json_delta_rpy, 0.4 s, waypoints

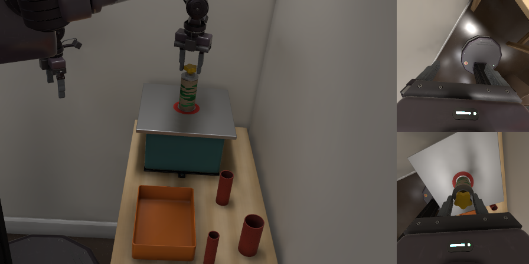R 573 -46 339, 0 0 -100, 68 -74 0, 47. L 221 255 192, 0 0 -100, 0 -100 0, 110. Base. Camera -173 -1101 939, 51 66 -55, 83 -55 11

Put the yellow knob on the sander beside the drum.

{"right": {"position": {"x": 0.0, "y": -0.5, "z": -0.8}, "rotation": {"roll": -0.1, "pitch": 0.0, "yaw": -27.9}, "grip": 0.27}, "left": {"position": {"x": 0.0, "y": -0.1, "z": -0.2}, "rotation": {"roll": 0.0, "pitch": -0.1, "yaw": 0.0}}}
